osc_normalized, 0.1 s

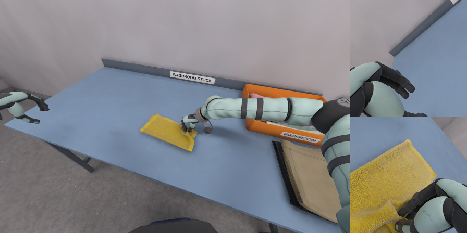R 533 -113 828, -2 -3 -100, 53 85 -3, 3, tips 12 30 105, 18 46 106, 3 46 106. L 500 402 1013, 18 0 -98, -98 1 -18, 36, tips 13 -15 105, 17 -63 105, 3 -63 105. Base. Head -6 34. Camera 190 -8 1295, 68 -8 -73, -10 -100 2

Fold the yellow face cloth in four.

[0.001, 0.008, -0.005, 0.000, 0.000, 0.000, 1.00, 0.000, 0.000, 0.000, 0.000, 0.000, 0.000, 0.000, 0.000, 0.000, 0.000, 0.000, 0.000, 0.000, 0.000, 0.000, 0.11, 0.000, 0.000, 0.000, 0.000, 0.000, 0.000, 0.000, 0.000, 0.000, 0.000, 0.000, 0.000, 0.000, 0.000]
